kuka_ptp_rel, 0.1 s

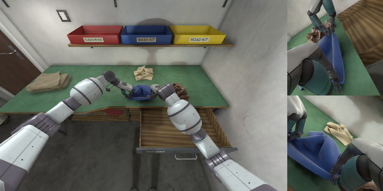R joints 40 22 -30 113 10 -77 29, 700 -82 862, 13 3 -99, 98 14 14, 0, tips 20 53 152, 29 69 155, 5 65 153. L joints 66 36 -51 82 88 -67 -56, 733 125 822, 0 -7 -100, -12 99 -7, 0, tips 20 -45 154, 28 -63 155, 6 -62 153. Torso joints 499. Base. Head 0 49. Camera 181 0 1464, 66 0 -75, 0 -100 0

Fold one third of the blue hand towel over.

R: PTP_REL {A1 0.09, A2 0.15, A3 0.13, A4 0.35, A5 0.24, A6 -0.04, A7 -0.21}
L: PTP_REL {A1 -0.29, A2 0.63, A3 0.40, A4 1.56, A5 -0.76, A6 0.93, A7 2.38}
